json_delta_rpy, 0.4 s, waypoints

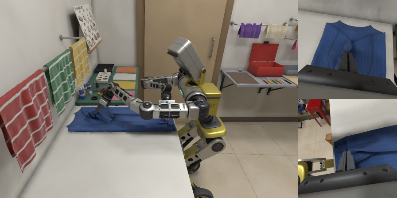R 213 96 825, 2 67 -74, 100 -2 1, 2. L 674 34 847, 59 9 -80, -3 -99 -13, 3. Base. Camera 398 1110 1526, -6 -88 -48, -100 5 2

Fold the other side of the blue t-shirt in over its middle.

{"right": {"position": {"x": -0.7, "y": -5.9, "z": -14.2}, "rotation": {"roll": -0.1, "pitch": 0.1, "yaw": 0.0}, "grip": 0.00}, "left": {"position": {"x": -0.4, "y": -6.8, "z": -23.7}, "rotation": {"roll": 0.3, "pitch": -0.1, "yaw": 0.2}, "grip": 0.01}}
